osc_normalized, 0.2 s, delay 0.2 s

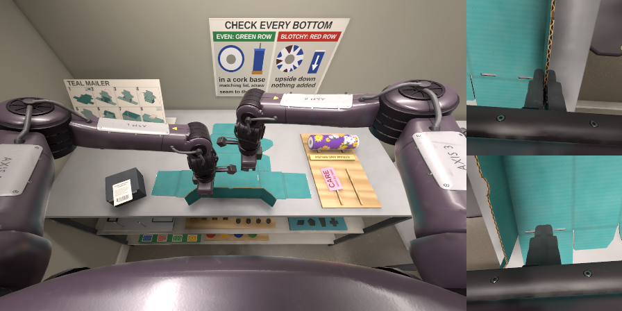R 476 -48 137, 1 0 -100, 100 -2 1, 0. L 412 90 78, 0 0 -100, -100 2 0, 3. Base. Head 0 54. Camera 129 2 706, 58 0 -82, 0 -100 0

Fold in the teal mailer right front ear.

[-0.245, -0.169, -0.001, 0.000, 0.000, 0.000, 1.00, 0.002, -0.005, 0.000, 0.000, 0.000, 0.000, 0.99, 0.000, 0.000, 0.000, 0.000, 0.000]
